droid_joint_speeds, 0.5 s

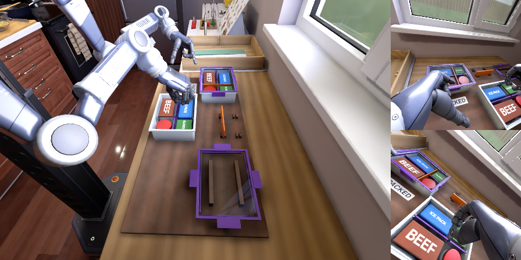R joints -1 40 -69 88 7 -85 67, 443 92 119, -6 5 -100, 99 9 -5, 8, tips 16 36 123, 21 60 123, 3 59 121, -10 40 66, -22 39 60. L joints 50 23 -1 78 56 -99 -24, 443 350 145, -2 -71 -70, -100 1 1, 63, tips 15 8 124, 15 -97 126, 6 -43 74, -10 -40 66, -21 -39 59. Torso joints 731. Base. Camera 529 -445 513, -4 70 -71, 100 3 -3

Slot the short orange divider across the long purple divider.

[-0.02, 0.31, 0.14, -0.54, 0.16, 0.29, -0.18, 0.80, -0.003, -0.005, -0.001, 0.004, 0.004, 0.002, 0.003, 0.008, 0.004, 0.000, 0.000, 0.000, 0.000, 0.000, 0.000, 0.00, 0.00, 0.00, 0.00, 0.00, 0.00, 0.00, 0.34, 0.000, 0.000, 0.000, 0.000, 0.000, 0.000, 0.000, 0.000, 0.000, 0.000, 0.000, 0.000, 0.000, 0.000, 0.000, 0.000, 0.000, 0.000, 0.000]
